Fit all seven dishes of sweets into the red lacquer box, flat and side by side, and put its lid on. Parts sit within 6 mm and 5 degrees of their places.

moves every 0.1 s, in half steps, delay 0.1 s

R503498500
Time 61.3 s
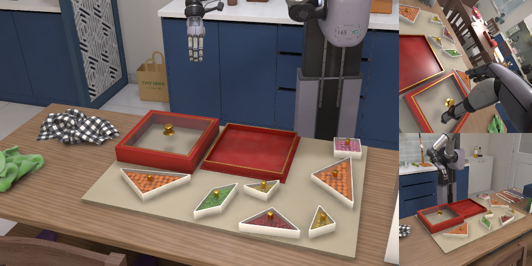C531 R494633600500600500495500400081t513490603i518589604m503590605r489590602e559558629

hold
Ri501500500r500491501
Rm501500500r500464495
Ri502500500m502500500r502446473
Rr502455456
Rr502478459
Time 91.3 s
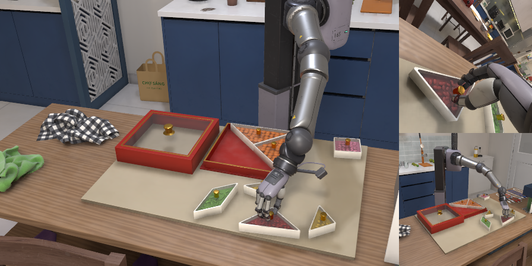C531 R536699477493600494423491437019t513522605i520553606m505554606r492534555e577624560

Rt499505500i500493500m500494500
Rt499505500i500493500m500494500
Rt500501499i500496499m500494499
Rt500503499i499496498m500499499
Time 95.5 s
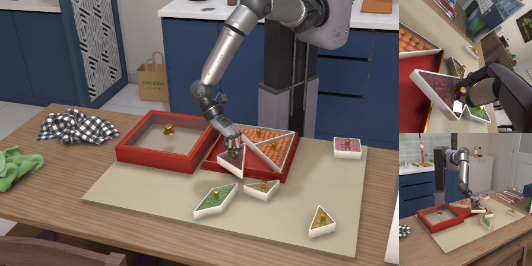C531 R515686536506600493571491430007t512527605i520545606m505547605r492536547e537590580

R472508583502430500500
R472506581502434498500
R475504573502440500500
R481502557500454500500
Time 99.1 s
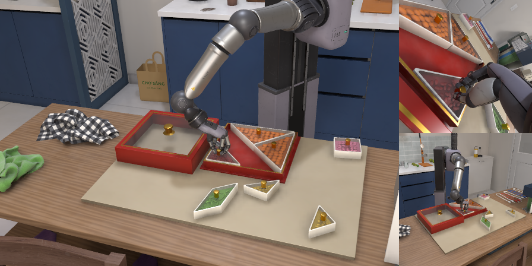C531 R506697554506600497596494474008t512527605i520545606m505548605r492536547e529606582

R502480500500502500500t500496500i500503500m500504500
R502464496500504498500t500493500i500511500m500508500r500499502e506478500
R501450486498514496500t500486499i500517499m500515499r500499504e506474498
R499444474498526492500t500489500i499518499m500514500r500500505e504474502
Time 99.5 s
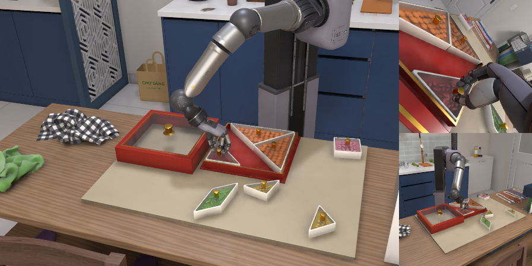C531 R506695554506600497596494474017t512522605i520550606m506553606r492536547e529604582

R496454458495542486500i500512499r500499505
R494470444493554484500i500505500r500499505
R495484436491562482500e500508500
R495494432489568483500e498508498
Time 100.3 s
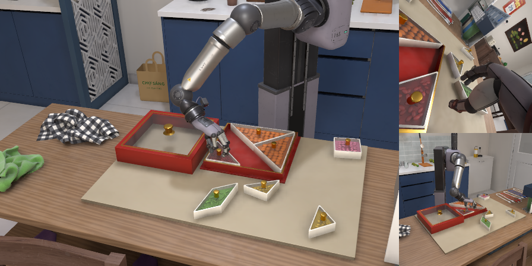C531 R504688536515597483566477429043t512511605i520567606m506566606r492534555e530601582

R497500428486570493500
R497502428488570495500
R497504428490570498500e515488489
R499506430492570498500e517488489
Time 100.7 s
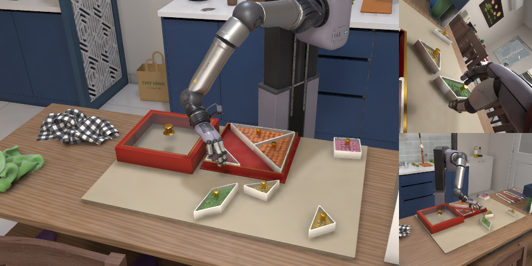C531 R504688525510595471534469411043t512511605i520567606m506566606r492534555e532599581

R499508430492570500500
R499506430494570500500
R499506432496568500500
R501504436498564500500
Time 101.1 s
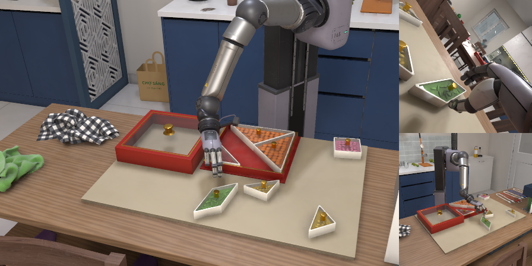C531 R502689513499594465499465406043t512511605i520567606m506566606r492534555e534597579

R502504450498552500500
R504504464500538500500
R503502480
hold
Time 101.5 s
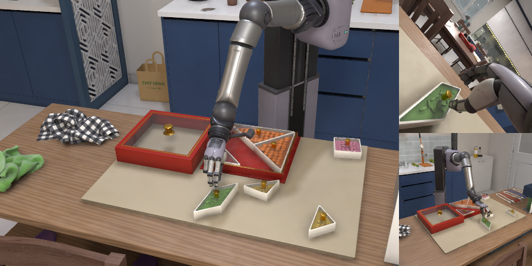C531 R502690504488593466471464411043t512511605i520567606m506566606r492534555e537598577

hold
hold
hold
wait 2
R500506500510500494500t501505500i500495500m499494500
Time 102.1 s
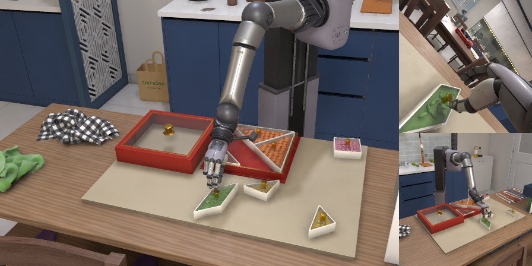C531 R502690503487593467467464413043t512511605i520567606m506566606r492534555e538598576

R500516498520500491500
R500528496531500487500t500505500i500495500m500494500
R500536498537500486500t500505500i500494500m500494500
R500536498533500487500t500505500i500494500m500494500
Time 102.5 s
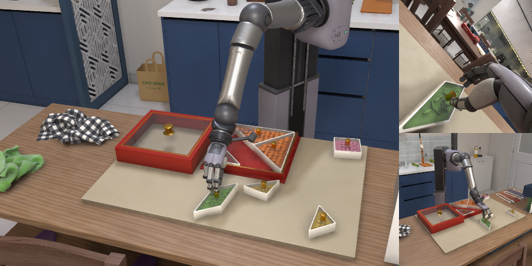C531 R502693502492597477466475409033t513516605i520562606m505560606r492534555e536600577

R498532500528502491500t500505500i500494500m500494500
R498522500518502495500t500506500i500494500m500494500
R500512502t500506500i500494500m500494500
R502506502504500498500t500506500i500494500m500494500
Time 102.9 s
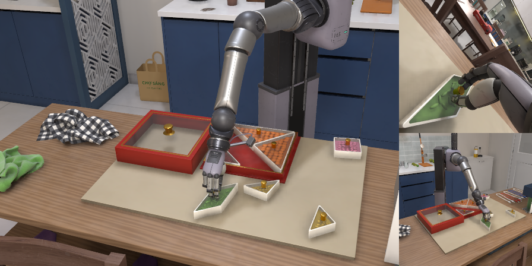C531 R502698502496600491464491407020t513522605i520555606m505553606r492534555e532606579

Rt500506499i500494499m500494499
Rt500506499i500494499m500494499
Rt500506500i500494500m500499500
Rt500501499i500498500m500499499
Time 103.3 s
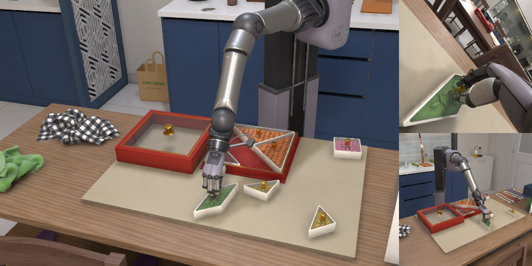C531 R502699502497600492464492407009t513527605i520548605m505548606r492534555e531607579

R502498502t500505498i499499499m500497498
Rt500509497i499498498m500494497r500500497
Rt500507498i499499499m500496498
Ri499498499
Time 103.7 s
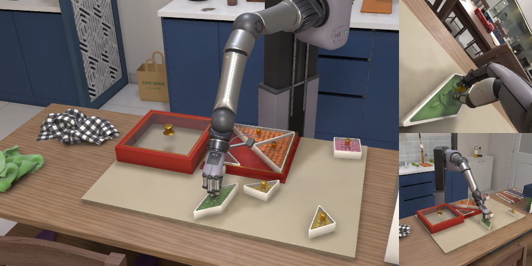C531 R502699502497600492464492407008t513528604i520548605m506548605r492534554e531607579

Rm499496498r500500498
Rt500507498r500500498
hold
R502496502i500497499r500500498
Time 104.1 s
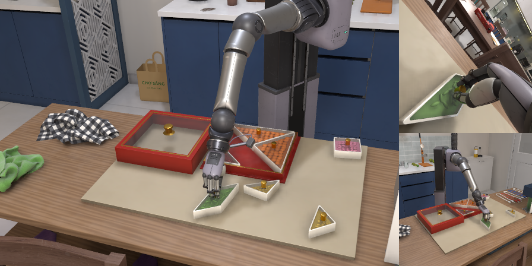C531 R502699502497600492464492407008t513528604i520548605m505548605r492534551e531607579

Rr500501498
hold
Rm500495498r500501498
Rt501508498
Rr500501499
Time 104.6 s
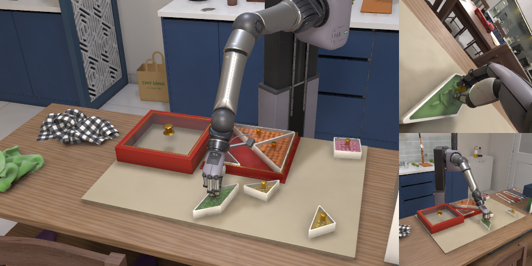C531 R502699503497600492464492407008t513528604i520548605m505548605r492535549e531607579

Ri499496499r500501499
Rt500508498
R502488502
R504474502
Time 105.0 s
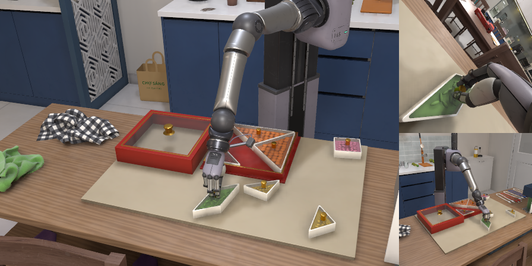C531 R502699503497600492464492407007t513528604i520548605m505548605r492536547e531607579

R508456508500506500500t500509497
R515438519500516500500
R525430533500532500500
R536438548500548500500
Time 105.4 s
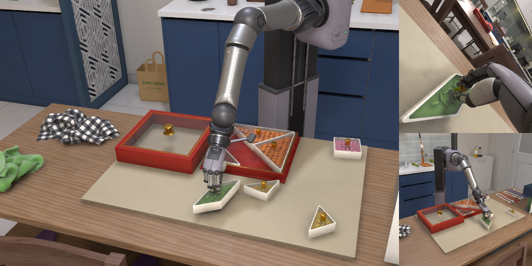C531 R503694503497600492462492408007t513528604i520548605m505548605r492536547e533601579

R544456558500560500500
R549476564500566502500
R549490568500568502500
R551496570500568502500
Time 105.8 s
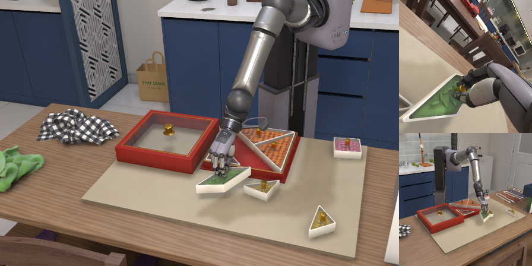C531 R509686511496600493438492422007t513528604i520548605m505548605r492536547e555588570

R551496570500568502500
R553496568500570500500
R553496568502570500500
R553498568502570500500
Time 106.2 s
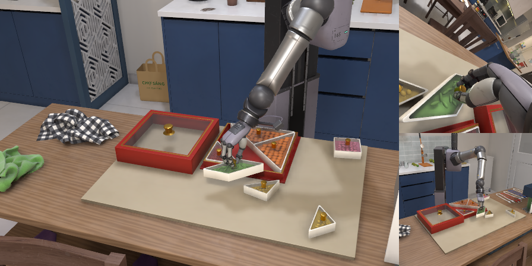C531 R516686522493600495414491449007t513528604i520548605m505548605r492536547e580589565

R553500568500568500500
R551502568500568500500
R551504568500566500500
R549508564500564500500
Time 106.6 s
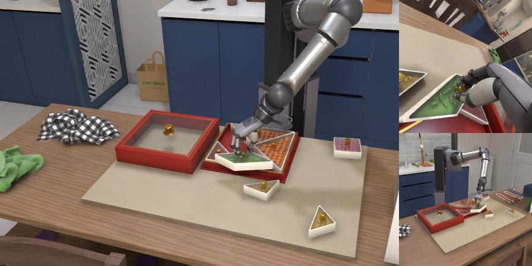C531 R524686532492600498402492485007t513528604i520548605m505548605r492536547e600595566

R542508556500556500500
R532508541502542500500
R521506529502528500500
hold
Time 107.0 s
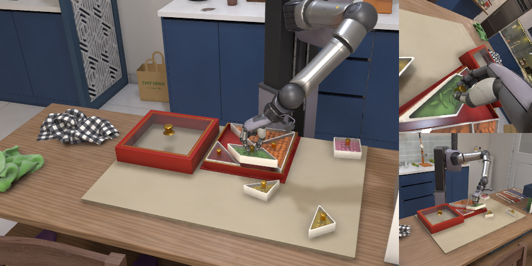C531 R531688541492600501402492516007t513528604i520548605m505548605r492536547e610601568

R506500508
hold
hold
hold
hold
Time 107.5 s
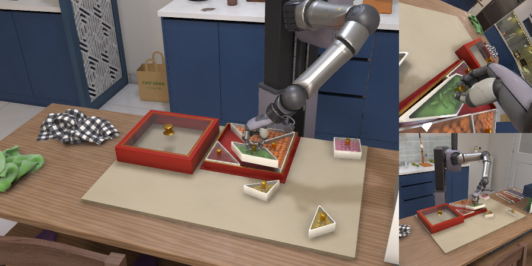C531 R532688543492600502403492522007t513528604i520548605m505548605r492536547e612603569

R500498502
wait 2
R500504502500494500500
R500508502500490500500
R500512502502490500500
R500512502
R500516500
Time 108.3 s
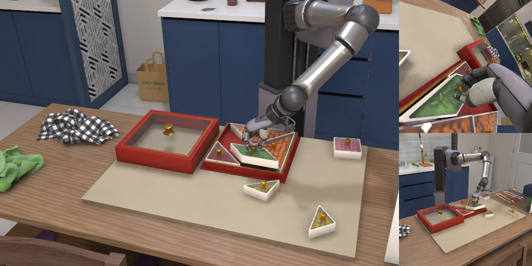C531 R532690543492600502402492518007t513528604i520548605m505548605r492536547e611603569

R502520500
R502524498
R504526496
R504524496t499509497i499496498
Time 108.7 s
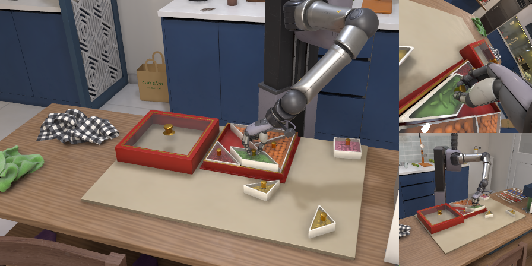C531 R532693543492600503402491517007t513528604i520548605m505548605r492536547e611605568

R504520498
R502514500
R500510502498500500500
R500506502
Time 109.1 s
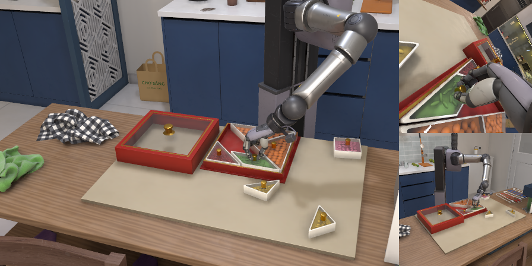C531 R533697542492600503402491517007t512528604i520548605m505548605r492536547e611609567

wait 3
Rt500504499i500498499m500498499
Rt500499500i500499500m500499500
R502496502t500498500i500502500m500502500
R502492500t500497500i500503500m500503500
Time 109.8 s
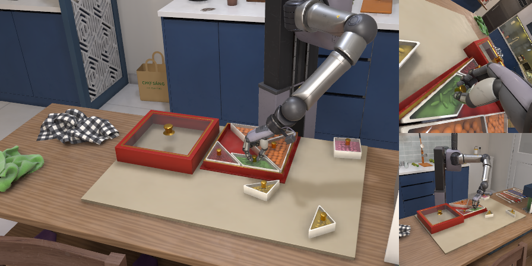C531 R532698542492600502402492517008t513528604i520548605m505548605r492536547e610609567

R502478498500498500500t500497500i500504500m500504500
R502462494500496504500t500493500i500508500m500510500r500499502
R505448474501486512500t500486500i500515501m500517500r500499504
R508444448501474522500t500488500r500498505
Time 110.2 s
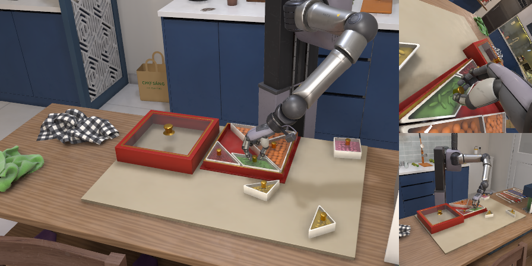C531 R533695541492600502402492516017t513524604i520553605m505553606r492536548e611607568

R514456417501460532500i500510500r500499505
R517474393498448536500i500504500m500503500r500499504
R519492381497442532500r500500503
R519504381497442524500
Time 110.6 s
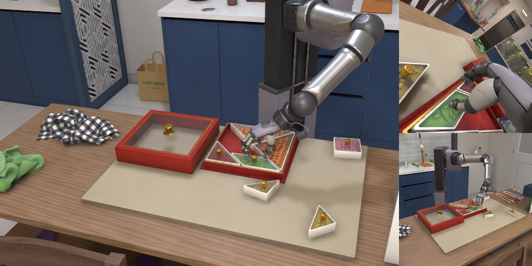C531 R533688531478597500403478499042t512512604i520566605m505567606r492534553e617612571

R516510403497452516500
R511510430498464508500
R508508460498478504500
hold
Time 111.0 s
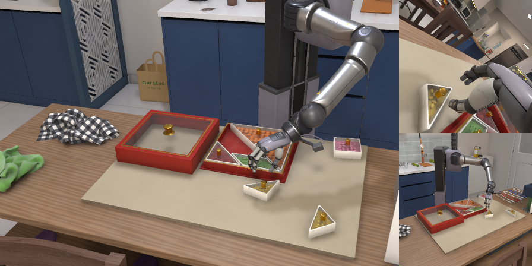C531 R536689514468595491409467473043t512511604i520567605m505567606r492534555e618620571

hold
hold
hold
R498506502502500490500t500505500i500496500m500495500
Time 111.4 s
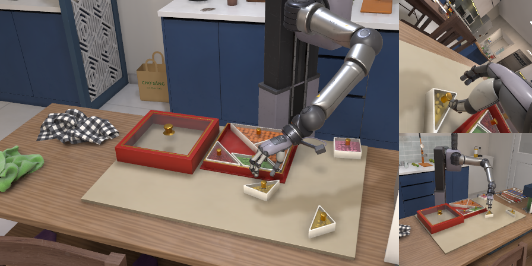C531 R536690511468594489411467469043t512511604i520567605m505567606r492534555e617621571

R496516500507500480500i500495500
R494528500509500470500t500505500i500495500m500494500
R494536500512500464500t500504500i500494500m500494500
R496536500509500468500t500504500i500494500m500494500
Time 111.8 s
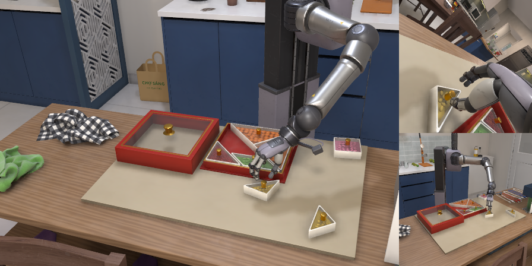C531 R536693511478597493408477468033t513516604i520562606m505562606r492534555e613617568

R500532500507500472500t500504500i500494500m500494500
R502522502505500482500t500504500i500494500m500494500
R502514502t500504500i500494500m500494500
Rt500504500i500494500m500494500
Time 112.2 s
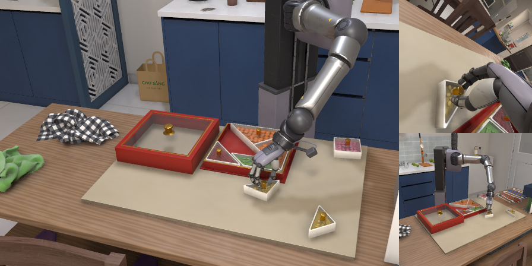C531 R536698511492600497406491468022t513520604i520555606m505555606r492534555e603611564

Rt500504500i500494500m500494500
Rt500504500i500494500m500494500
Rt500505500i500494500m500494500
Rt500505500i500493499m500494499
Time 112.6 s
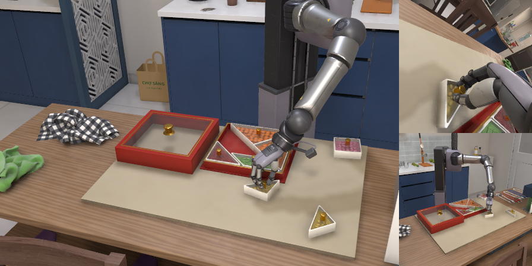C531 R536699511493600497406492468011t513525605i520548606m505548606r492534555e601610564

Rt500502499i499498499m500498499
Rt500507498i499497498m500497498r500500499
Rt501510496i498497498m500497497r500500497
hold
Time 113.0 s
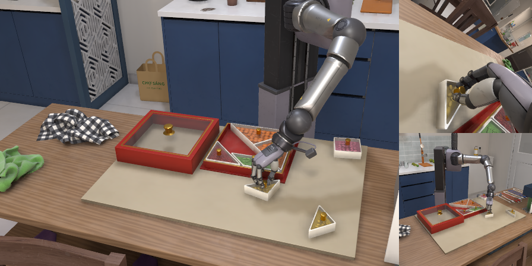C531 R536699511493600497406492468008t513525604i520546605m505546606r492534555e601610564

Rt501510498i499495499m499495498
R500494502t501509498r500500498
R500482504500498500500r500500498
R498464510500496500500
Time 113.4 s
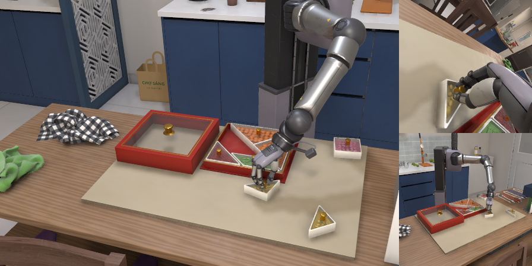C531 R536699511493600497406492468007t513526604i520546606m505546606r492534552e601611564

R493438534500486500500r500500498
R485420563500476500500
R473420603500460500500
R466434637500448500500r500501498
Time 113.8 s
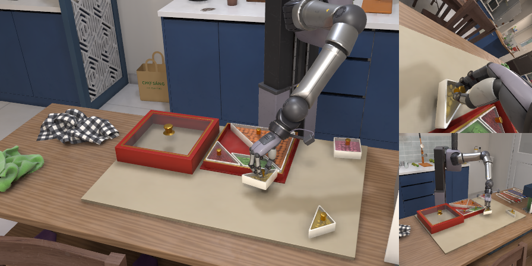C531 R534690516493600496409492460007t513526604i520546606m505545606r492534549e601601565

R461460658502440500500e386372533
R463482669502434500500e371406530
R466496673502432498500e365442526
R468502673500432498500t500509498r500501499
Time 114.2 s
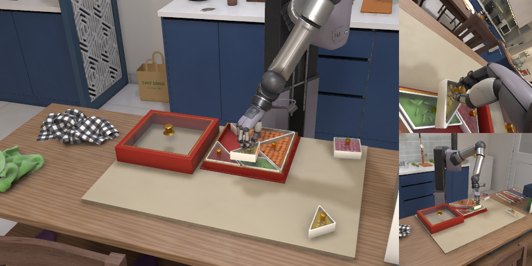C531 R527683540493600495426491433007t513526604i520546606m505545606r492535548e586580569

R468510673500432496500
R469516671500434496500
R469522663500436496500
R469526653500440498500
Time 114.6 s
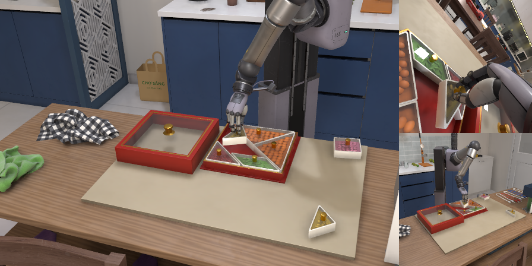C531 R521685566496600493455492411007t512526605i520545606m505545606r492536547e565578572

R477522623500450498500
R484518591500464498500
R492510554
R497504526500490500500
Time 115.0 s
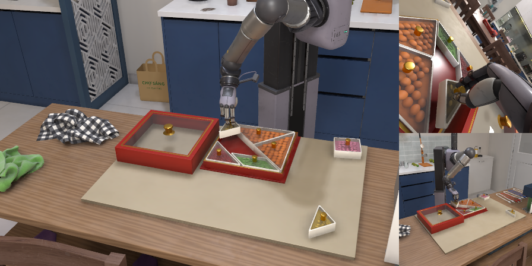C531 R517689585499600493479493403007t512526605i520545606m505545606r492536547e548590572

R500500510
hold
hold
hold
hold
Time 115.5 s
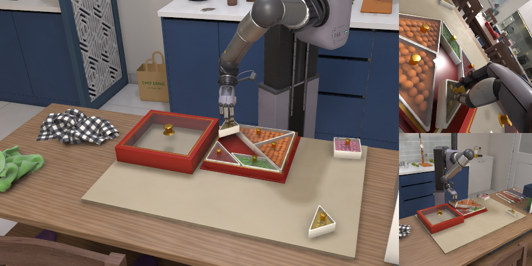C531 R516689587499600493482493402007t512526605i520545606m505545606r492536547e545593573

hold
R502500498
hold
hold
R502498498
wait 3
R504500500500500502500
